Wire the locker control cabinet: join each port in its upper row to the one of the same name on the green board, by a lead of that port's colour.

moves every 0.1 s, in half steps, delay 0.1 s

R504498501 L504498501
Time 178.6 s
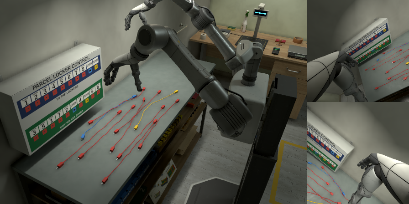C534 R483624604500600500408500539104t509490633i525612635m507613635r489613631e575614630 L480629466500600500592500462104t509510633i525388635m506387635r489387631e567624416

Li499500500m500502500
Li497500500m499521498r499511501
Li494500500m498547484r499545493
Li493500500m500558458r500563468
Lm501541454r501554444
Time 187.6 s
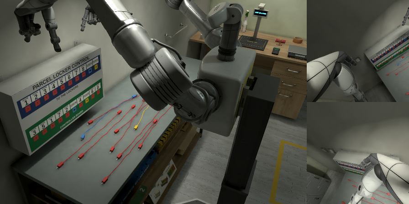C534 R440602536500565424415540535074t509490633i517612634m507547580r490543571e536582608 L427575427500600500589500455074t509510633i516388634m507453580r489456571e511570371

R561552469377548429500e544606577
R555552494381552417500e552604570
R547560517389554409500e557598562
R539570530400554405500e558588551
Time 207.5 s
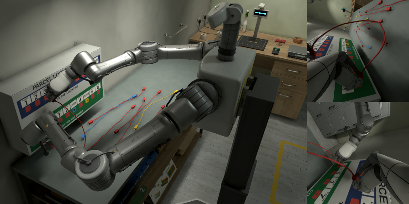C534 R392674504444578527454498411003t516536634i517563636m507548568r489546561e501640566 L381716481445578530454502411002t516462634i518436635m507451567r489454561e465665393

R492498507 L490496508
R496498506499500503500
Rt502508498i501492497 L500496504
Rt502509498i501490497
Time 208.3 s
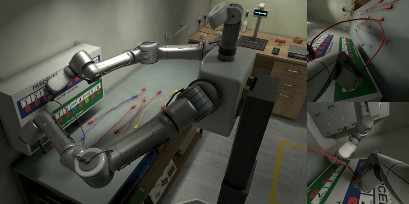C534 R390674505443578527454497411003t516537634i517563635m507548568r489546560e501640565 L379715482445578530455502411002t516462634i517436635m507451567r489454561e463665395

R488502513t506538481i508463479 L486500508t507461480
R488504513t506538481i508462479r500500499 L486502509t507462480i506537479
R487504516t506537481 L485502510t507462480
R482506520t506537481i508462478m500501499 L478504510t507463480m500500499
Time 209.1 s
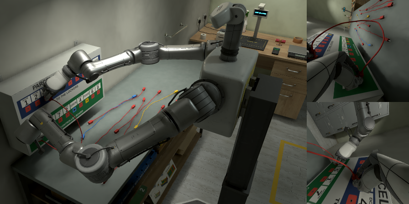C534 R388674507443578526455497411001t517539633i518563635m507549568r489546560e500639562 L376716482445578530454502411000t517459633i518435635m507451567r489454561e461666402

Rt505537481 Lt504464481
Rt505537481 Lt504464481
Rt505537481 Lt504464481
R483506517t505537481 L483504511t504464481
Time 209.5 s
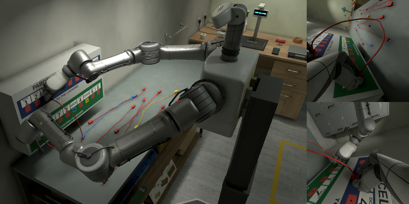C534 R388674507443578526455497411001t517539633i518563635m507549568r489546560e500639562 L375716483445578530454502411000t517459633i518435635m507451567r489454561e461666402

R490504512t505537481 L492502507t504464481
R498502507t505537481 L501500504t504464481
R505500502t505537481 L509498501t504464481
R508498499t505537481 L513496501t504463481
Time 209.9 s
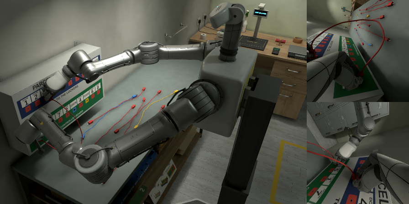C534 R388674507443578526455497411001t517539633i518563635m507549568r489546560e500640563 L375716483445578530454502411000t517460633i518435635m507451567r489454561e461666400

R508498499t505537481 L513496501t505463481
Rt505537481 Lt505463481
Rt505537481 Lt505463480
Rt505537481 Lt505462480
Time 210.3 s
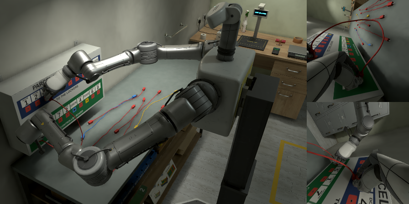C534 R388674506443578527454497411001t517538633i517563635m507549568r489546560e500640565 L376716483445578530455502411000t517460633i517436635m507451567r489454561e462666398

Rt502522491i504477490 Lt502478491i504523491
R507498502t500502499i500498499 L509496501t500498499i500502499
R505498502t500499500i500501500 Lt500501500i499500500
L507498502i499499500
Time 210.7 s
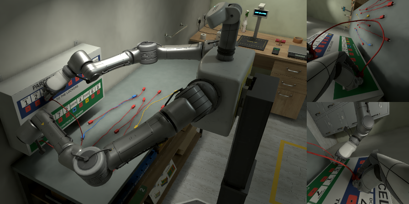C534 R388674506443578527454497411004t516537633i517564635m507549568r489546560e501640565 L376716483445578530455502411003t517462634i518435635m507451567r489454561e463666397

R504494500i501500500 L506494500t500499500
R508488499t500500499i500500499 L507486497t500500499i500499500
R524480495t500497499i500504499 L519474489t500502499i500496499
R554472490t499496500i499504500 L541462472t500503499i500496499e515474454
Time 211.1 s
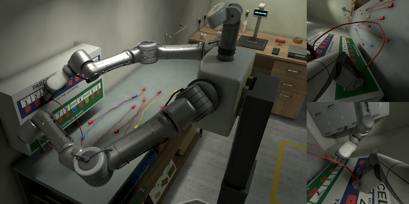C534 R389673506443578527454497411006t516536633i517566635m507549568r489546560e501640565 L377714482445578530455502411005t516463633i517433636m507451567r489454561e463665397

R579474487 L562454455m500500501r500500501
R596482487499502498500m500499505r500498504e514504548 L575450448499498498500t499503501i499500501m500501506r500502505
R599496486498506494500m500500505r500497507e515514539 L580456444498494494500m500502508r500501506
R600514482496510491500m500499505r500497507e514526527 L583466443496490491500m500501509r500501506
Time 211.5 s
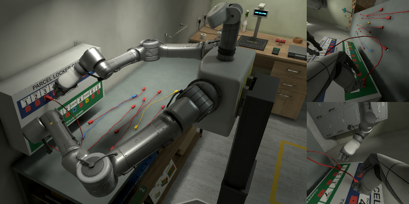C534 R405669503443578527453497412011t516532634i517569635m507548570r489545562e503641574 L389705473445578529456502410010t516467633i516429635m507452571r489455564e469658382

R595530473495514487500t500500501m500498505r500499506e510534509 L586478444496488489500r500501506
R592540467494518485500m500498505r500500504e504534494 L588484445495484487500m499500505
R591544464494520483500m499500503 L591486447494482485500
R591544464494520483500m499500502r500500502 L592486450492482484500
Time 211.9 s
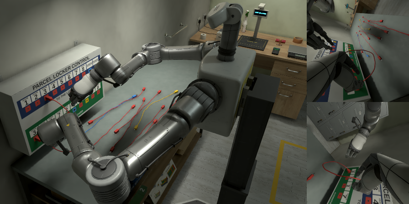C534 R424676498453583529444498417010t515531634i517569635m507546576r489543570e506647579 L407701461448583521466502406010t516468634i516430636m507453579r489456571e480646367

R588542473494520485500m500500502 L585494459492480486500
R581544495496522489500 L571504473494476489500
R572548520499524492500m500500502 L557514493496472495500
R564548544502528495500m500501502 L544526515496470500500
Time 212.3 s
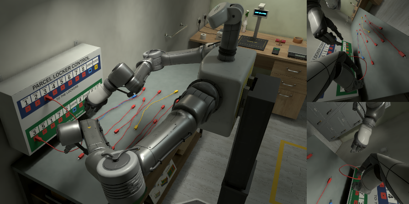C534 R442685494465588532432500426010t515532634i517569635m507546578r489543571e508656577 L423701453453588509481499402010t516468634i516430636m506454580r489456571e489631358

R556548564504530499500 L534534532497468503500
R550550577506530500500 L523536538498464505500
R544550584506530500500 L522536541498462507500
R538548588506530500500 L522536541498462507500
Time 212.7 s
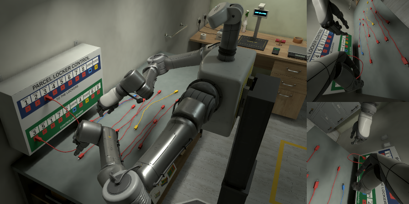C534 R454696510474587541417502444011t515532635i517569635m507547580r489543571e516667585 L429709459451587493508497400010t516468634i516430636m506454580r489456571e493657359

R531548593506530500500e540526545 L522538541497464508500
R525548595506530500500e540520545 L520538542496464508500
R521548595506528500500 L521540544496464508500
R520546593507528502500 L520540542496464508500
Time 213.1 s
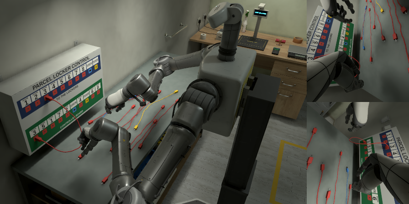C534 R459706530483586549408504462011t515532635i517569635m507547580r489543571e526673595 L433718467451585479534497406010t516468634i516430636m506454580r489456571e495683372

R521546595507530502500 L520540542495464508500
R521546595507530502500 L520538542495464508500
R519546595506528500500e543514535 L520540542496464506500
R519546595506528500500e542512533 L520540542496464506500
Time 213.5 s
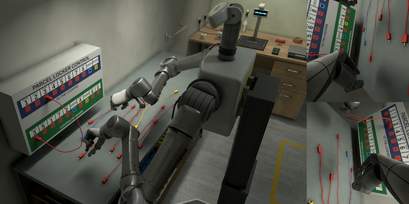C534 R463715547492584554402504480011t515532635i517569635m507547580r489543571e533677601 L436725473454582467555497416010t516468634i516430636m506454580r489456571e497698386

R519546595507528502500e543514529 L520540542496464506500i501500499
R520546593507528502500e542514527 L520538542496464508500
R520546593507528502500e541512525 L520538542496464506500
R521546595505530502500e540512521 L516540541496466506500i499500500
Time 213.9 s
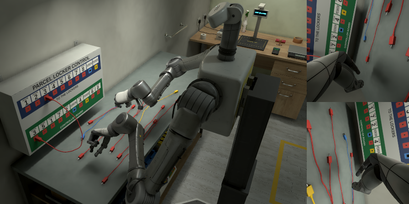C534 R467725567503581558400504500011t515532635i517569635m507547580r489543571e543680607 L440733481461579454575498434010t516468634i517431635m506453580r489456571e501711404

R519546595505530502500e537510520 L505536541496470506500
R519546595507528502500e534510517 L486532544496476506500
R518546594506528500500e533510513 L463528544497482503500
R518546594504528500500e530508510 L440524544501490502500
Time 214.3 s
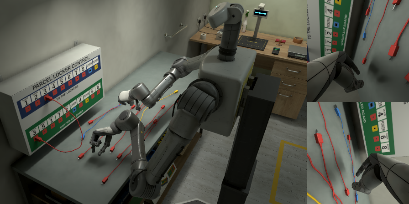C534 R471735587515579559402503521011t515532635i517569635m507547580r489543571e551682612 L440741490468577444587500451010t516468634i517431635m506453580r489456571e502717422

R518544587505528502500e524508508 L426520543
R517538579505524502500 L425516539
R515530563504518500500 L437510530
R510520543504512500500 L456504521
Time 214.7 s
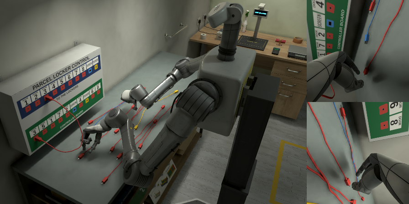C534 R475744605526577558408501539011t515532635i517569635m507547580r489543571e557684614 L425745498470576443589500454010t516468634i517431635m506453580r489456571e495714433

R507508523503508501500 L476502511
R503502507 L491500504
L497498499500500500500
R501498497
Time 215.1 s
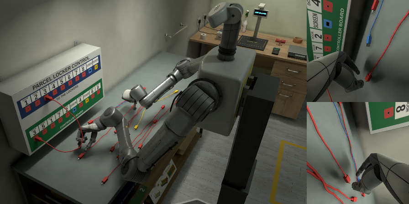C534 R476746610528577557410501544011t515532635i517569635m507547580r489543571e558685614 L420746501470577443588500453010t516468634i517431635m506453580r489456571e492713437

hold
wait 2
R500498496 L501500497
L500500496
Li501500500
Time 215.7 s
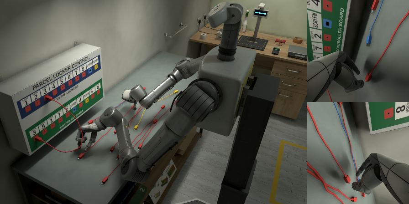C534 R476746609528577557410501544011t515532635i517569635m507547580r489543571e558685614 L420746501470576443588500453010t516468634i517431635m506453580r489456571e492713437

hold
hold
R501506502 L499506496
R502514506 L495516493i499500500
R504524509501502502500 L492526490
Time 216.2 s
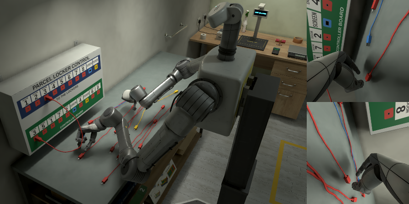C534 R475747609528577558410501544011t515532635i517569635m507547580r489543571e558685614 L420746500470576443588500453010t516468634i518431635m506453580r489456571e492713437

R504530509 L492530490501498502500
R503532507500502500500 L495530493
R501526504t501502500i500499500e492506490 L500526496t500499500
R502518499t501506500i500496500e493502494 L502520499t501496500i500503500
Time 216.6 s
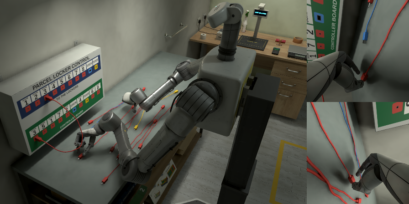C534 R476753612529577557411500545011t515532634i517569635m507547580r489543571e558688612 L418753499470576443589500454010t516468634i517431635m506453580r489456571e493713437

R501510497 L501512497
R501504497t501505500i500495500 L502504499t501496500i500503500
Rt501505500i501495500 Lt501497500i500504500
Rt500503499i500497499 Lt500497500
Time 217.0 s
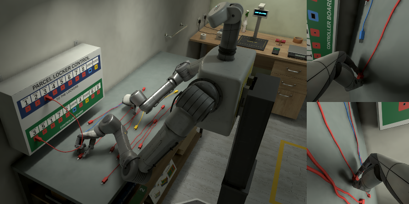C534 R476756612529577557411500545004t516536635i517566636m507547580r489543571e558688611 L418756499470576443589500454005t516464634i517433635m506453580r489456571e493714437

Rt501509497i501492497m500500498r500501498 Lt500501500i500501500
Rt501516494i502486494m500500496r500500497 Lt500494498i501506498m500500499r500500499
Rt502518494i503484494r500500497 Lt501487496i502512496m500500497r500500497
Rt502517494m500500497r500500497 Lt501483494i502515494m500500496
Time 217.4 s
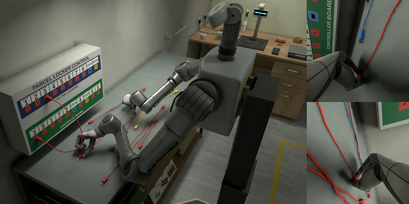C534 R476756612529577557411500545001t517538634i517564635m507547577r489543569e558688611 L418756499470576443589500454002t516463634i517436635m506453579r489456570e493714437

Rt502517494m500500497r500500497 Lt501484495r500500497
R502496499t501517494m500500497r500500497 Lt501484495i502515495m500500497r500500497
R505488496t501516494i502484494m500500497r500501497 L506488498t501484495m500500497r500500497
R510474492501500502500t501516494m500500497r500501497 L511476496t501484495m500500497r500500497
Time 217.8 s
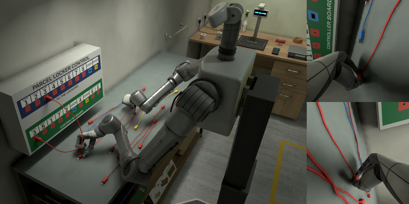C534 R476755611529577557411500545001t517539634i517564635m507548573r489544565e558688612 L418755499470576443589500454001t517462634i517436635m507453575r489456566e494714437

R520456486501500504500t501516494m500500497r500501497 L524460491502502499500t501485495m500500497r500499497e497498482
R535442478502500506500t502516494m500500497r500501497 L537450484502504499500t501485494m500500497r500499497
R552432468503494507500t502516495m500500497 L553448476499506498500t501485494m500500497r500499497
R564428461502488506500t501516495m500501497r500501498e542482531 L565450469499508498500t501485495m500500497r500499498
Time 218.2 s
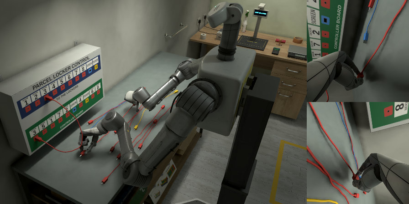C534 R480746608526577558410497544001t517539634i517564635m507548570r489545562e561686614 L423748497469577444588501452001t517462634i517436635m507453572r489455562e494714433

R566430454501484504500t501516495r500501499e540478532 L570454465499512498500t501485495m500500497
R558436448499480503500t502517494r500501499e529478525 L565458463501514497500t501485495i503516494m500499498r500498499
R536446437498478501500t501517494 L548462463500518496500t501485495m500499498
R510450426499476498500t501516494 L529460463500522496500t501485495
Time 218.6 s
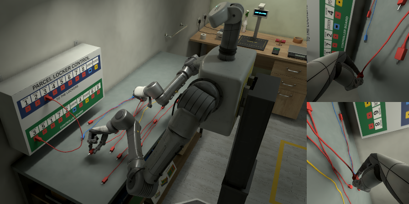C534 R492732599515578561405493532002t517538634i517564635m507549568r489546560e570682621 L437738490465578448583500444002t517462634i517436635m507452569r489454560e499715422

R484456416499474496500t501516494 L508458465500526496500t501485495
R466460410497474497500t501516494e440498478 L495458463500528496500t501485495
R458462407497474497500t501516494e432496472 L487456464502528495500t501485495
R456462405497474497500t501516495e430496468 L487456464502528493500t501485495
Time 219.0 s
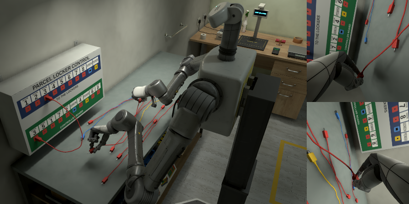C534 R488724581505579561401495514002t517539634i517564635m507549568r489546560e564682619 L438730483458579456571498429002t517462634i518436635m507452568r489453560e499712409

R457460407497472499500t501516495e432494466 L487454466502530495500t501485495
R458462407496472500500t501516495e433492465 L487454466502530495500t501485495
R459462409496472500500t501517494e435490463 L487454466502530495500t501485495
R459462409496474500500t501517494e434486461 L487454466502530495500t501485495
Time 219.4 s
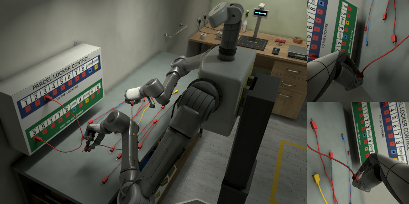C534 R478716562494580560400496495002t517538634i517564635m507549568r489546560e550681612 L434721477453582466554496416002t517462634i518436635m507452568r489453560e495702394

R457460409497474499500t501516494 L487454466502530495500t501485495
R457460409497472499500t501516494 L488454468504530494500t501485495
R457462409495472498500t501516494 L488454468504528494500t501485495
R458462411496474500500t501516494e443476457 L488454468502528495500t501485495
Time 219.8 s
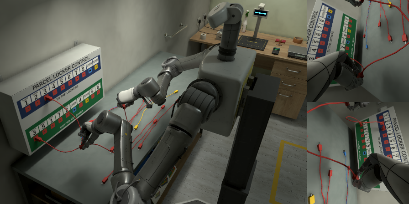C534 R467708540483581556404498473002t517539634i517564635m507549568r489546560e533677600 L430711469450584480532496405002t517462634i518436635m507452568r489453560e492684376

R461460412496474500500t501516495e443470457 L488454468502530495500t501485495
R459460413496472500500t501516495e447470456 L487456466502530495500t501485495
R458462411496472500500t501516495e451470454 L487454466502530495500t501485495
R458462411496474500500t501516494 L485454467502530495500t501485495
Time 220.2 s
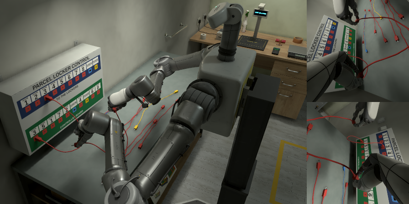C534 R458701524475583550409498458002t517538634i517564635m507549568r489546560e524673593 L428703464450586490514497401002t517462634i518436635m507452568r489453560e491669366

R458460411496474500500t501516494 L485454467502530495500t501485495
R459460413496472500500t501516494 L486454469504530494500t501485495
R456460418496472500500t501516494 L484454470502530495500t501485495
R454460428496472501500t501516495e466460461 L480452475503528497500t501485495
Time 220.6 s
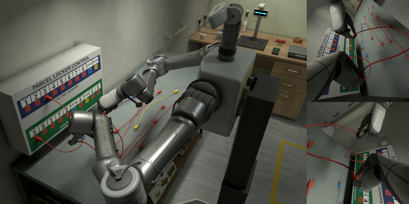C534 R447692502466584542420499439002t517539634i517564635m507549568r489546560e512664579 L424693457453588504489499401002t517462634i518436635m507452568r489453560e490639357

R446458452500472504500t501516495 L468450489504526500500t501485495
R436458477503474507500t501516495 L458446503506526504500t501485495
R426456507504474509500t501516494 L447444518506526511500t501485495
R418456527507472512500t501516494 L438444530508524514500t501485495
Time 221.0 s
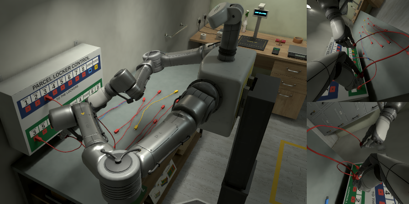C534 R434684495456582537433498425002t517538634i517564635m507549568r489546560e507655576 L415683457451586517470502405002t517462634i518436635m507452568r489453560e487633360

R417462540507472512500t501516494 L434446535508522516500t501485495
R420474543506472511500t501516494 L437450537508520516500t501485495
R429498539503476507500t501516494 L443462536505514513500t501485495
R438528534501482504500t501516495 L449474534504510509500t501485495
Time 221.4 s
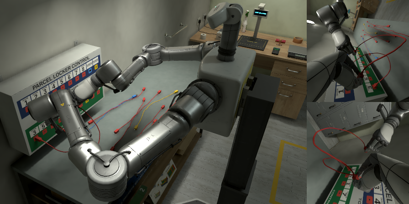C534 R418679501445577532448498415002t517539634i517564635m507549568r489546560e507649579 L402673464446580528458503409002t517462634i518436635m507452568r489453560e479640366

R449562528499490503500t501516495 L455488534502506506500t501485495
R455584523498494501500t501516495e502536482 L461498534t501485495
R460596519t502517494 L465502532t501485495
R463594514t502517494 L467504532t501485495
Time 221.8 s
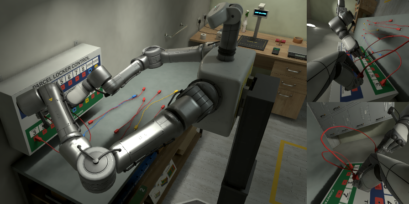C534 R406695506443577527454497411002t517538634i517564635m507549568r489546560e507654577 L391672472445578531454503411002t517462634i518436635m507452568r489453560e469647378

R466588506t502517494 L471504530t501485495
R467576497t502517494 L474502527t501485495
R470560490500500500500t502517494 L478502521t501485495e477504534
R477546485t502517494 L486502518t501485495
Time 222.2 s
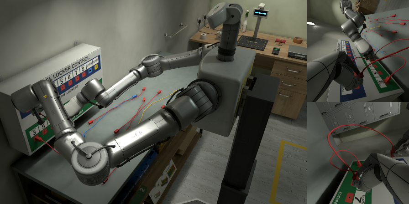C534 R398711505443577527454497411002t517539634i517564635m507549568r489546560e507661567 L385673477445578530454503411002t517462634i518436635m507452568r489453560e464649385

R485530489t502517494 L492500512t501485495
R493518492t502517494 L496498508t501485495
R499506498t502517494 Lt501485495
Rt502517494 Lt501485495
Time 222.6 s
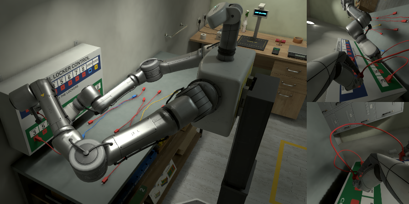C534 R395715503443577527454497411002t517539634i517564635m507549568r489546560e506663561 L383674479445578530454503411002t517462634i518436635m507452568r489453560e462649388

R503498503t502517494 Lt501485495
Rt502517494 Lt501485495
Rt502517494 Lt501485495
Rt502517494 Lt501485495
R505498502t502517494 L505496502t501485495
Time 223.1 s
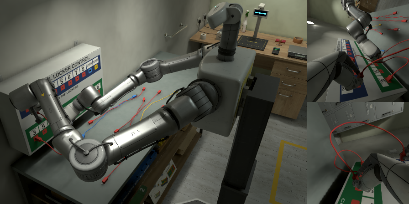C534 R395715503443577527454497411002t517539634i517564635m507549568r489546560e506663561 L383674479445578530454503411002t517462634i518436635m507452568r489453560e462649387

R508498504t502517494 Lt501485495
Rt502517494 Lt501485495
Rt502517494 L505498502t501485495
Rt502517494 Lt501485495
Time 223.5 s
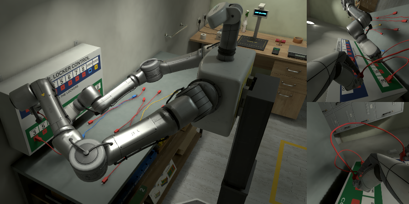C534 R395715503443577527454497411002t517539634i517564635m507549568r489546560e506663562 L383673479445578530455503411002t517462634i518436635m507452568r489453560e462649387

Rt502517494 Lt501485495
R503498501t502517494 L503496501501500502500t501485495
R495498504t502517494 L496498506t501485495
R488498509500498500500t502517494 L490498508501502502500t501485495
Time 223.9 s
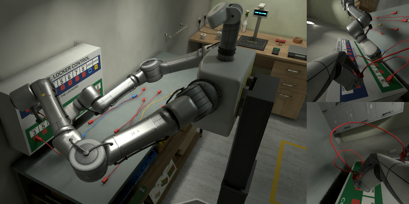C534 R395716503443577527454497411002t517539634i517564635m507549568r489546560e506663561 L382674479444577531454503411002t517462634i518436635m507452568r489453560e462649388

R487498511t502517494 L488498509t501485495
R491498510t502517494 L490498508501500502500t501485495
R492496507t502517494 L491498510t501485495
R494496507t502517494 L492496507t501485495
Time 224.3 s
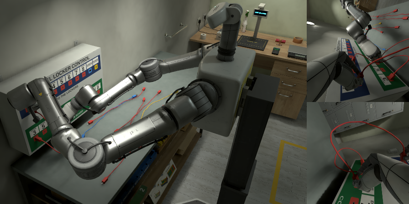C534 R392716505443577527455497411002t517539634i517564635m507549568r489546560e505661560 L380674481444577531454503411002t517462634i518436635m507452568r489453560e461650390

R498496505t502517494 Lt501485495
Rt502516494 Lt502485495
Rt502516494 Lt502485495
Rt502516494 Lt502485495
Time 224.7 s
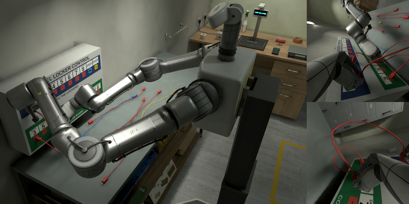C534 R391715505443577527455497411002t517539634i517564635m507549568r489546560e505660559 L379674481444577531454503411002t517462634i518436635m507452568r489453560e460650392

Rt502518494i503482494 Lt502483494i503517493
R496500506t504530487i506471487m500500501r500500501 L496500506t504471487i505528486m500500501r500501501
R491502510t505538480i508463479 L490502508t505463481i507536479
R488504513t505539480 L486502508t505462481
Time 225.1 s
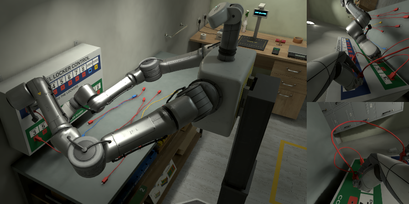C534 R390715506443577527455497411001t517539634i517564635m507549568r489546560e504660558 L378674482444577531454503411001t517461633i518437635m507452568r489454561e460650392

R489504515t505538480i508463479e488480479 L484502508t505463481i507536480
R485504516t505538480m500500499r500500499e487476477 L480504510t505463481m500499499r500499499
R480506520t505538480i508462479e488478474 L476506509t505463481
R479508519t505538480e489482472 L474506510t505463481
